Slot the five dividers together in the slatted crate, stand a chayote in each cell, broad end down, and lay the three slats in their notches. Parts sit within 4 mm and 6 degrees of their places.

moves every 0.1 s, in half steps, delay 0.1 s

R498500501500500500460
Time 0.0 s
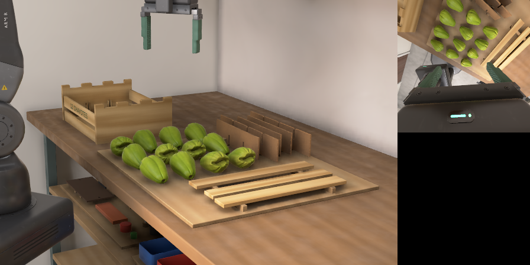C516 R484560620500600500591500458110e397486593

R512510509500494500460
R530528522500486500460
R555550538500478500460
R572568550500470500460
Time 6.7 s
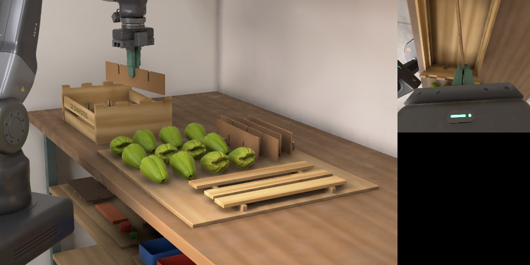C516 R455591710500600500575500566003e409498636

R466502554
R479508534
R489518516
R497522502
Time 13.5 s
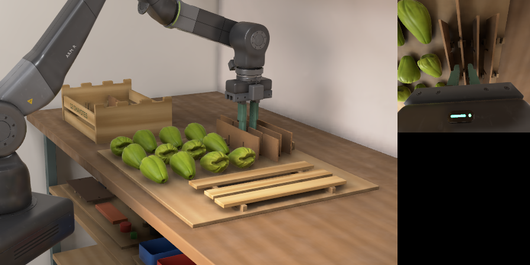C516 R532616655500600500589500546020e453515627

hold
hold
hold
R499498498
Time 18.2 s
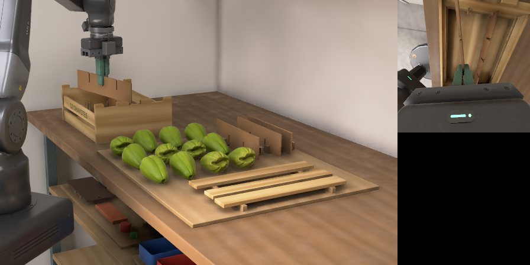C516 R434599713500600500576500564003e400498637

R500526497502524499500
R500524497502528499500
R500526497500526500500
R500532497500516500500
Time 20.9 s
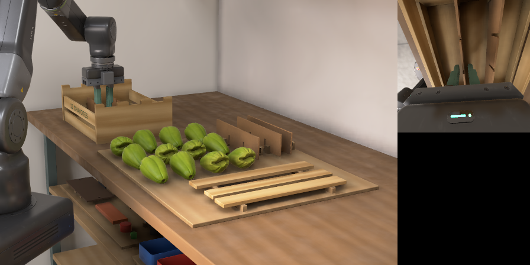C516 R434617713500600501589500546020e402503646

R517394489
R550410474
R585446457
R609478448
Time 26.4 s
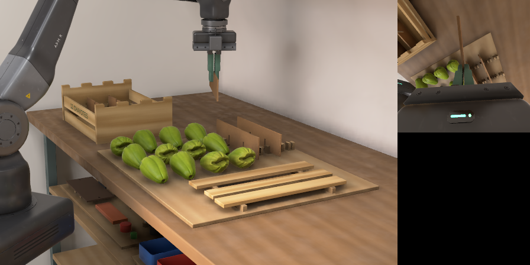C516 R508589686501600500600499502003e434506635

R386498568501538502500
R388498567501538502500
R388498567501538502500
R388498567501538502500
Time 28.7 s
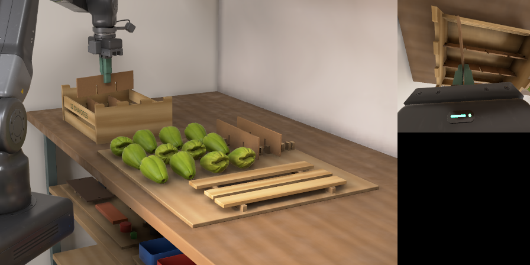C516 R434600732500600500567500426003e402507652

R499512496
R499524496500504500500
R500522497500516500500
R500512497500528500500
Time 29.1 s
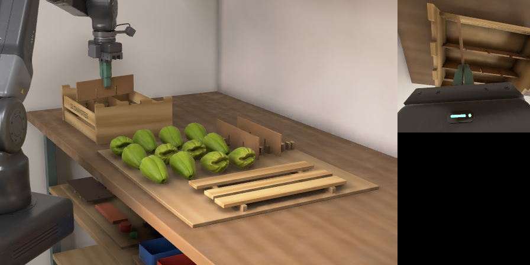C516 R434604732500600500565500424003e402507653

R500508497500532500500
R500510497500528500500
R500516497500516500500
R500520497502506499500
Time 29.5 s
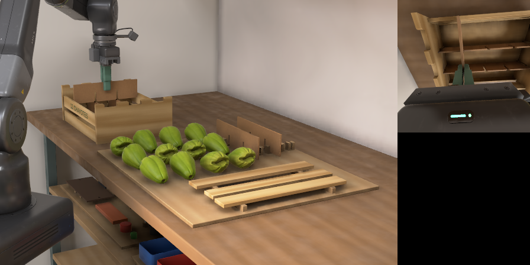C516 R434606732500600500547500412003e402508654

R499526498
R499530498
R499536498
R500536497
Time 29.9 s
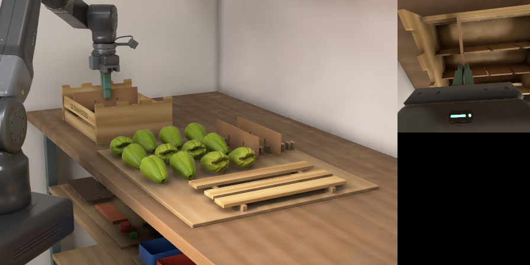C516 R434612732500600500546500411003e402509656

R500536497
R502540499498500501500
R500520500
hold
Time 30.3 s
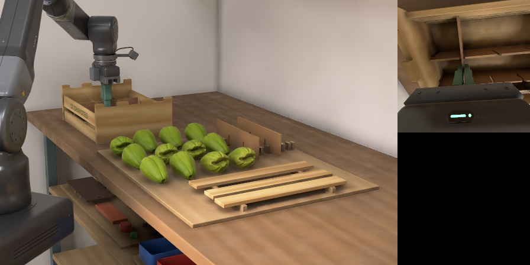C516 R434620732500600500546500411003e403512659

R500502497
hold
R499498498
hold
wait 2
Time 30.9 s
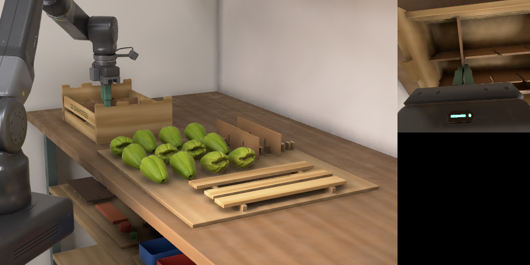C516 R434620732500600500546500411003e403512659

R502498499500500500517
hold
hold
hold
hold
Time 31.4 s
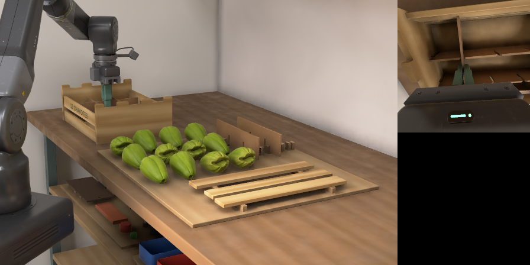C516 R434620732500600500546500411009e403512659

hold
hold
R498476497
R499446496
R508410491500488500500
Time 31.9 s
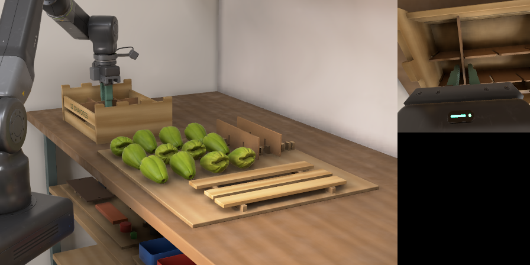C516 R434618732500600500546500411020e403512658

R521392484500472500500
R550410464500462500500
R582448439500456500500
R602482423500456500500
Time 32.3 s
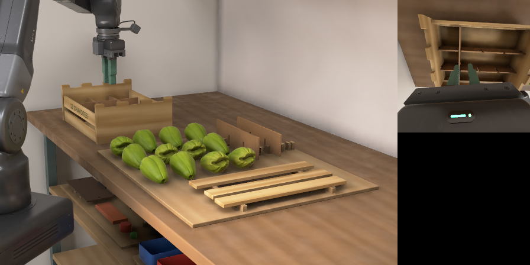C516 R439599728501600500561500421020e404505649

R608496421500458500500
R608502421500458500500
R607504422499458498500
R605504421499458498500
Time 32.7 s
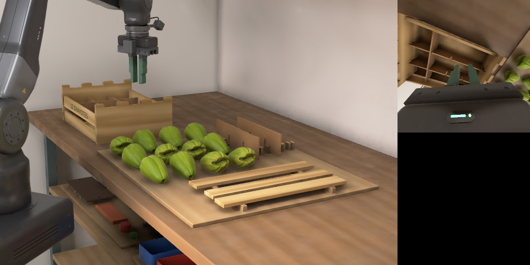C516 R462597712500600501583501445020e413502641

R607502419499460498500
R608502421500460500500
R607502422500458500500
R605502421499458498500
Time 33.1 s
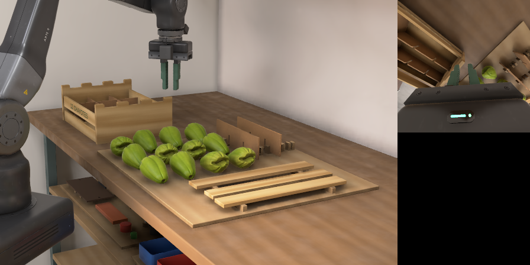C516 R485598695500600500596501472020e423502636

R605502421499458498500
R607502422500458497500
R607504422500460497500
R605502421499460498500
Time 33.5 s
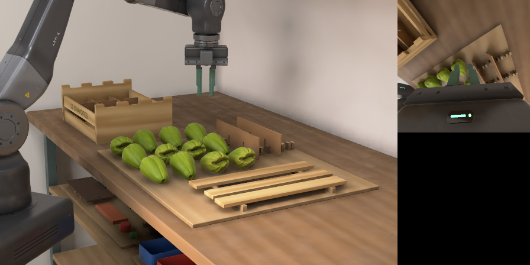C516 R508598678500600500600500504020e435506632

R605502421500458500500
R602506426500458500500
R594514429499460498500
R565526450499474498500
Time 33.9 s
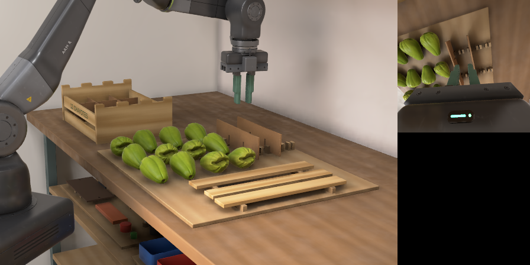C516 R532600661499600501594501534020e450513628

R532534475500488497500
R508524494
hold
hold
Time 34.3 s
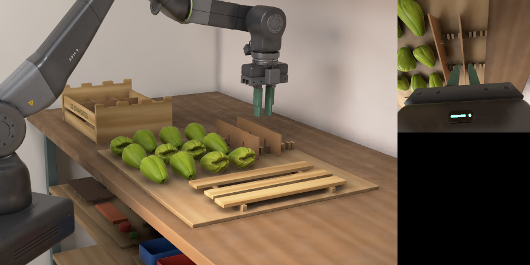C516 R541606655500600500589500546020e457518627

R497498500
hold
hold
R496498501
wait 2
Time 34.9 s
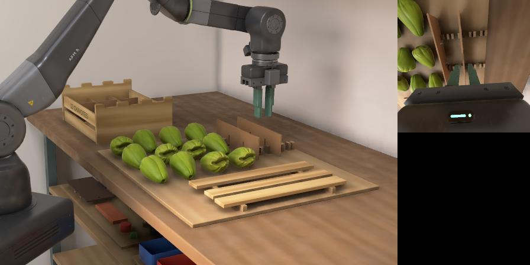C516 R541606655500600500589500545020e457518627

hold
R490516510
R484536522
R486546521
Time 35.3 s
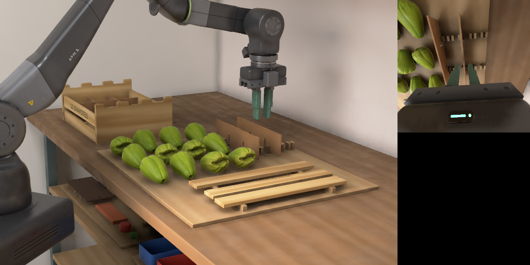C516 R540609656500600500589500545020e457518627

R493544511
R496536501
R497524500500500500480
R497510500
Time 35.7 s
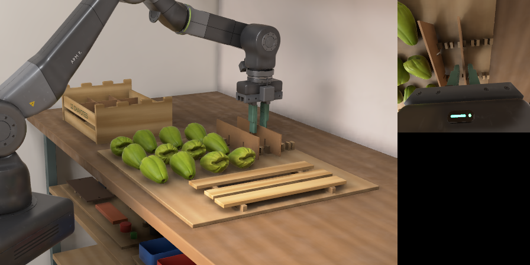C516 R539618659500600500589500545020e458521630

hold
hold
hold
hold
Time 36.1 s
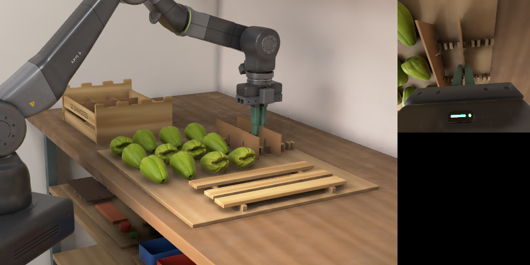C516 R539619659500600500589500545003e459522630

R497492500
R497470500
R497440500
R496406501
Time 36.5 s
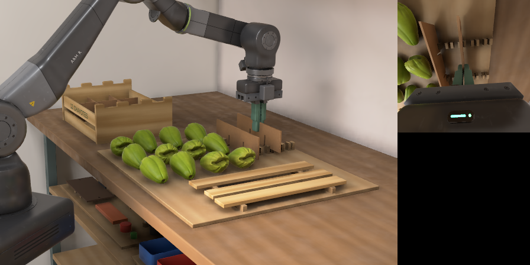C516 R539615659500600500589500545003e458521630

R488388504500502500500
R463396521500514500500
R433420537500526500500
R409452553500534500500
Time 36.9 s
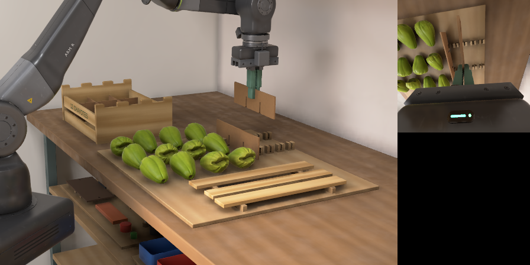C516 R533593662500600500592500539003e451514628

R394480559501540502500
R389496563500542503500
R388498564500542500500
R388500564500542500500
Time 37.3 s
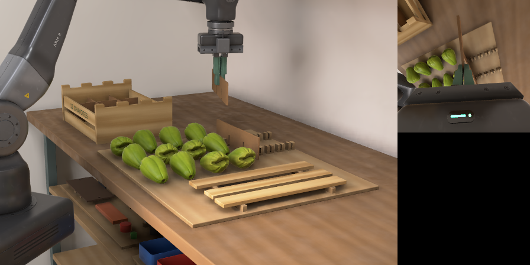C516 R511589675500600500599500510003e436505629

R388498564501544502500
R389498563501544502500
R388498564500542500500
R388498564500542500500
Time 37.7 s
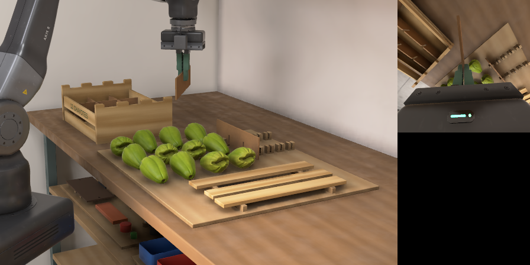C516 R488589689501600500598499478003e423500631

R388498564501542502500
R389498563501542502500
R389498563501544502500
R389498563501544502500
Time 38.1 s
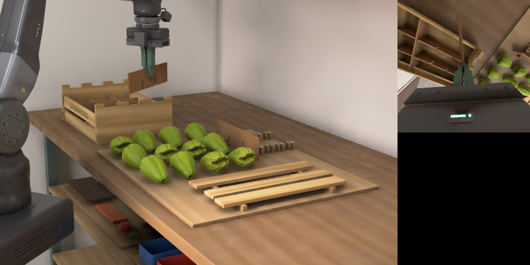C516 R464589703501600500586499449003e412498634

R394504562501540502500
R414524549500532500500
R442544533500524500500
R471546515501512502500
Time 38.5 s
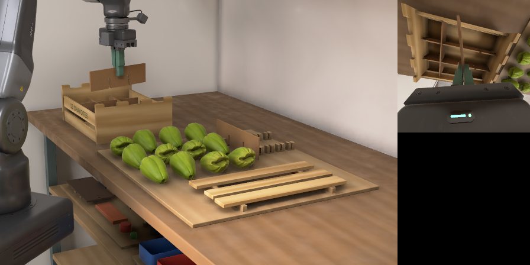C516 R443593715501600499569499428003e404499638

R492538503
R500522497
hold
hold
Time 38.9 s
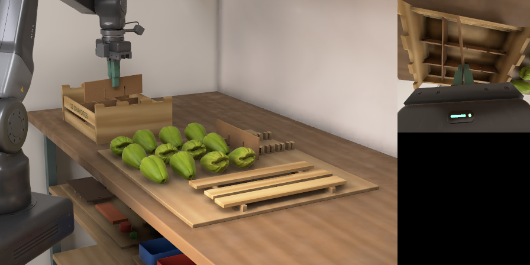C516 R441600717500600500567500425003e404501642

hold
hold
hold
R502498496
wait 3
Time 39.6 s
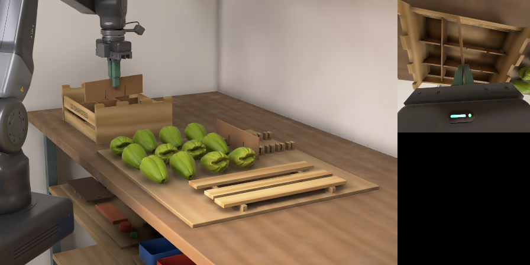C516 R441600716500600500567500425003e404501642

R499512498
R500526497500504500500
R500524497500516500500
R500514497502528499500
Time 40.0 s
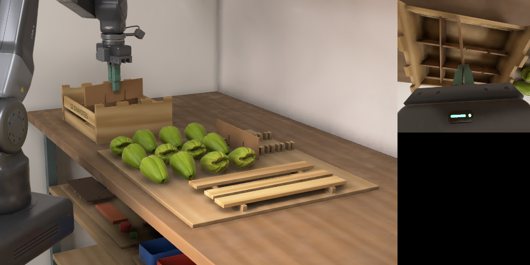C516 R442604716500600500565500424003e404501643

R499508498502532499500
R499508498500528500500
R500514497500516500500
R500522497
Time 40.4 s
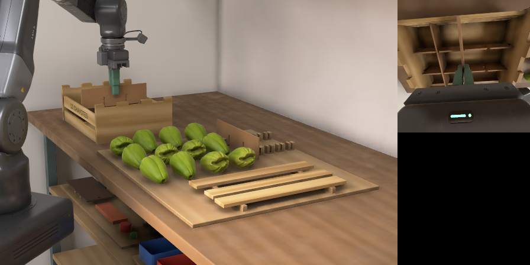C516 R441606716500600500547500412003e404502644

R499528498
R500532500
R500534500
R500536497
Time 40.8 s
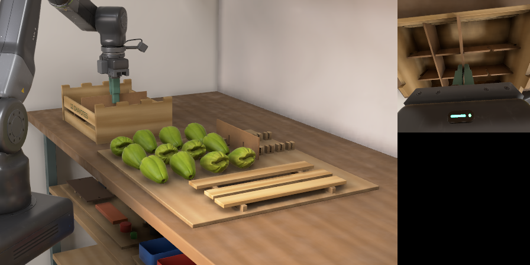C516 R442613716500600500547500412003e405504646

R500536497
R500534497
R499520498
hold
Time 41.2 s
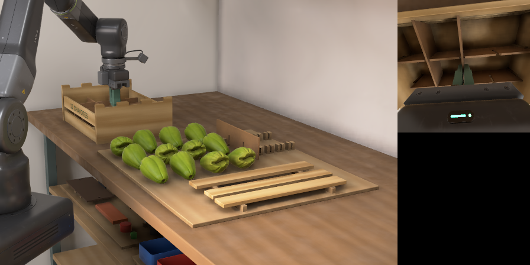C516 R442620716500600500547500412003e406506650

hold
R499498498
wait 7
R499498498500500500517
hold
hold
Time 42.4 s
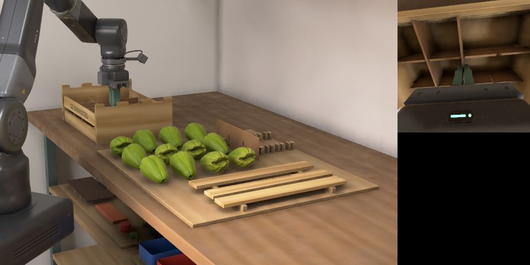C516 R441620716500600500547500412003e406506650

hold
R500494497
R500470497
R502440496500498500500
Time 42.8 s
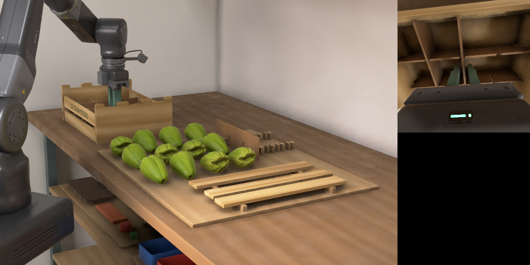C516 R441619716500600500547500412020e406506650

R508408494500484500500
R519398482500470500500
R546420462500458500500
R570454440500450500500
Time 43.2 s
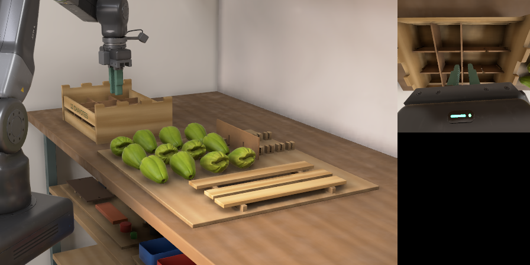C516 R443602715501600500557500418020e405501642

R590482427500450500500
R595498421500452500500
R597504417500454500500
R597504417499454498500
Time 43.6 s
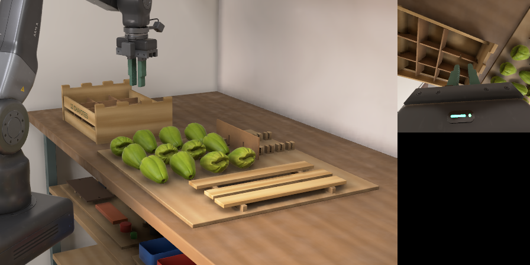C516 R461597700500600501582500443020e411498633

R599504418499454498500
R599504418499452498500
R599504418499452498500
R597502420499454498500
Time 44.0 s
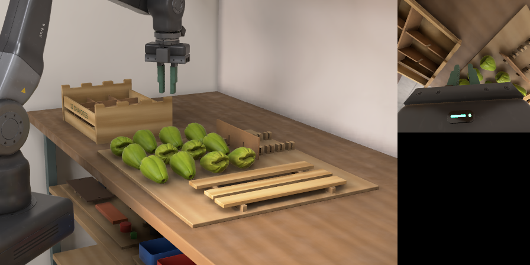C516 R483598683500600501597500475020e420498628

R597502420500454500500
R597504420500452500500
R599504418499452498500
R597504420500454497500
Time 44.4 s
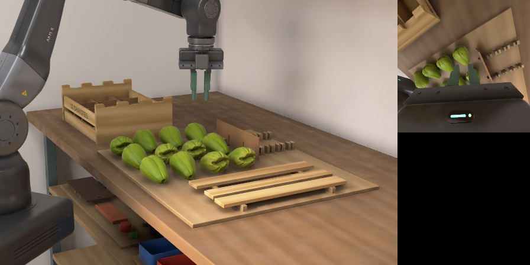C516 R504599666499600501600501510020e431501625

R589510423500454497500
R577518433499458498500
R548528460499476498500
R519532482
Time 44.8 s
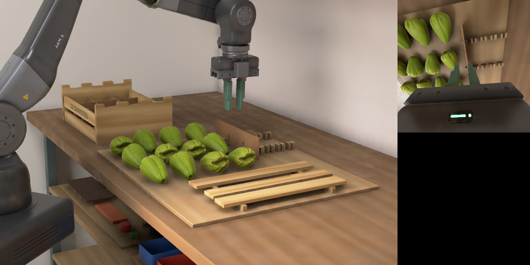C516 R524601649499600501591500542020e444506621

R502520496
hold
R497498500
hold
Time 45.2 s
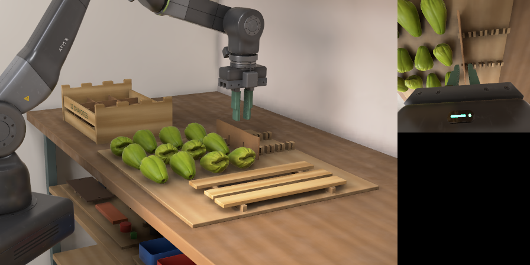C516 R527606647500600500589500545020e447508621

hold
hold
R496498501
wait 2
R496500501
R491516512500498500500
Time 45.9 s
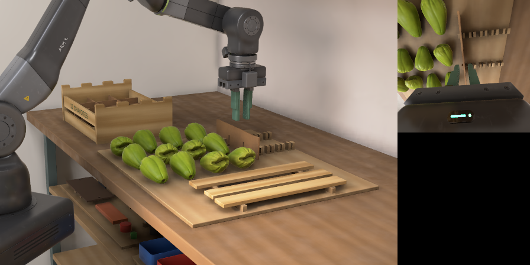C516 R527606647500600500589500545020e446508622

R486532521
R488544520
R490546510
R495536504
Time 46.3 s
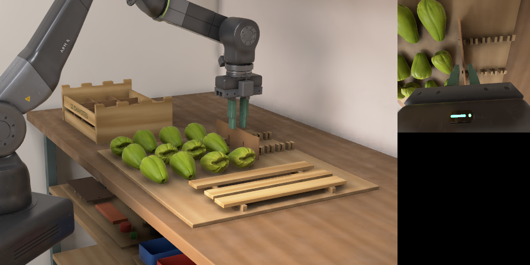C516 R525614651500600500589500546020e448510624

R497522500500500500480
R497512500
hold
hold
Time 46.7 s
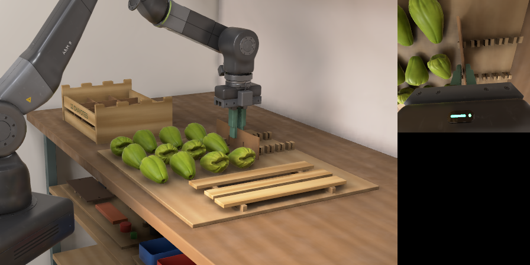C516 R524619651500600500589500546003e449512626

R497492500
R499466498
R497434500
R493400501
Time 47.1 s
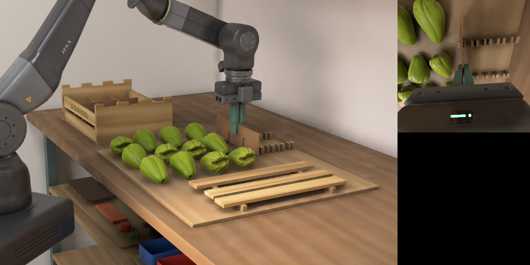C516 R525614652500600500589500546003e449511625

R485382507500502500500
R463398521500516500500
R441428538500532500500
R416462555500544500500
